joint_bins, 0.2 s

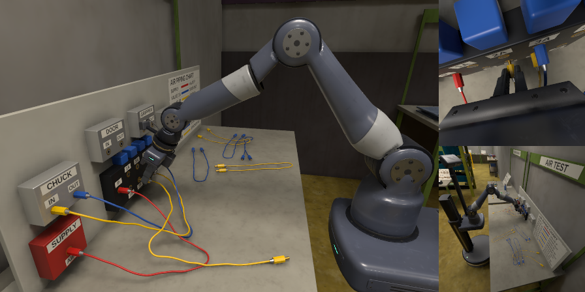R joints -1 49 68 -1 33 2, 711 11 83, 49 0 -87, 0 -100 0, 13. Torso joints 505. Base. Camera 343 639 458, 21 -91 -37, -97 -22 0

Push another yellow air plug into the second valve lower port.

128 130 125 128 129 128 0 128 128 128 128
